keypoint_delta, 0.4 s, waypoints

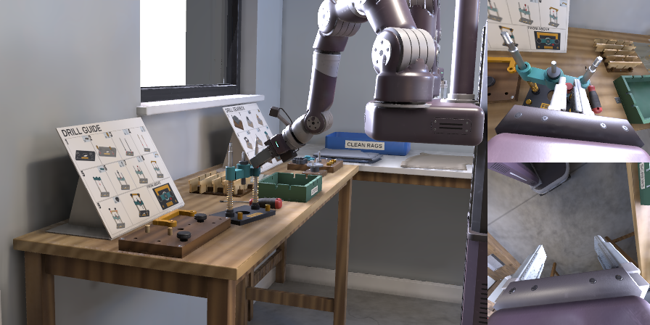R 564 102 1911, 0 100 0, -81 0 58, 94. L 44 252 1705, -69 56 45, 54 -1 84, 14. Base. Camera 407, 0 15 99, 100 -2 0

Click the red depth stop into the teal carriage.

R500500500500501500500500500 L501505499504498509493497492 B500500500
